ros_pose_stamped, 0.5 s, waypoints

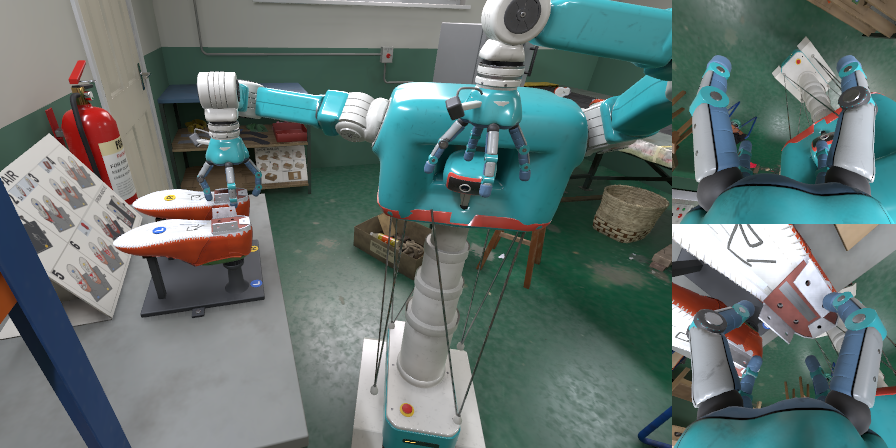R 243 -525 190, 4 1 -100, -43 90 -1, 83, tips 0 -48 123, 58 0 122, 0 48 123, -49 0 123. L 350 -56 326, 0 0 -100, 0 -100 0, 126, tips 0 73 123, 73 0 123, 0 -73 123, -73 0 123. Base. Camera 911 -198 535, -85 -12 -51, -16 99 2
right_pose: {position: {x: 0.2429, y: -0.5245, z: 0.1899}, orientation: {x: -0.223, y: 0.975, z: 0.002, w: 0.021}}
right_gripper: {position: 0.0835}
right_thumb: {thumb_x: 0.0000, thumb_y: -0.0485, thumb_z: 0.1230}
right_index: {index_x: 0.0583, index_y: 0.0000, index_z: 0.1221}
right_middle: {middle_x: 0.0000, middle_y: 0.0484, middle_z: 0.1229}
right_ring: {ring_x: -0.0490, ring_y: 0.0000, ring_z: 0.1230}
left_pose: {position: {x: 0.3498, y: -0.0555, z: 0.3265}, orientation: {x: 1.000, y: 0.000, z: 0.000, w: 0.000}}
left_gripper: {position: 0.1261}
left_thumb: {thumb_x: 0.0000, thumb_y: 0.0727, thumb_z: 0.1231}
left_index: {index_x: 0.0728, index_y: 0.0000, index_z: 0.1231}
left_middle: {middle_x: 0.0000, middle_y: -0.0728, middle_z: 0.1231}
left_ring: {ring_x: -0.0728, ring_y: 0.0000, ring_z: 0.1231}
base: {forward: 0.0000, left: 0.0000, turn_left: 0.000}

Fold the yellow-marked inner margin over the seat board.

right_pose: {position: {x: 0.2437, y: -0.5244, z: 0.1891}, orientation: {x: -0.222, y: 0.975, z: 0.004, w: 0.026}}
right_gripper: {position: 0.0832}
right_thumb: {thumb_x: 0.0000, thumb_y: -0.0487, thumb_z: 0.1230}
right_index: {index_x: 0.0359, index_y: 0.0000, index_z: 0.1226}
right_middle: {middle_x: 0.0000, middle_y: 0.0485, middle_z: 0.1228}
right_ring: {ring_x: -0.0484, ring_y: 0.0000, ring_z: 0.1231}
left_pose: {position: {x: 0.3502, y: -0.0557, z: 0.3263}, orientation: {x: 1.000, y: 0.000, z: 0.000, w: 0.000}}
